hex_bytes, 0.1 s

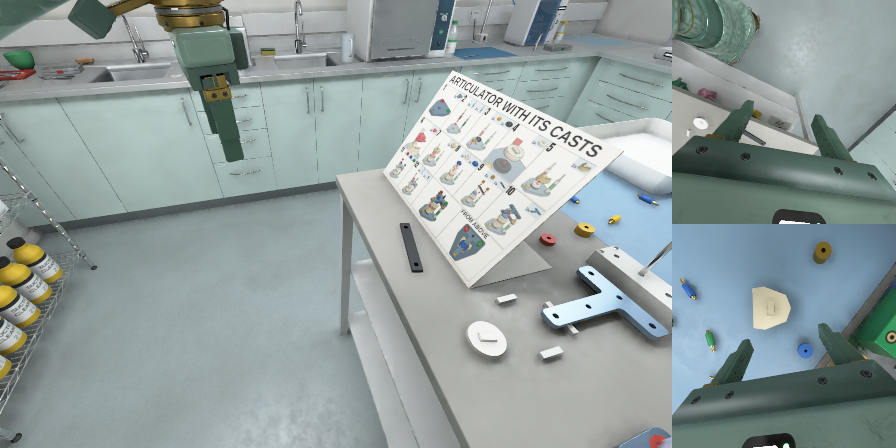R 791 350 78, 31 91 -26, -45 -11 -89, 92. L -145 165 355, 0 100 0, -48 1 88, 82. Base. Head 0 42. Camera 453, 0 67 74, 100 0 0

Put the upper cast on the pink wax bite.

8987B088480080D8D42A9800800800800800800423800800800800800
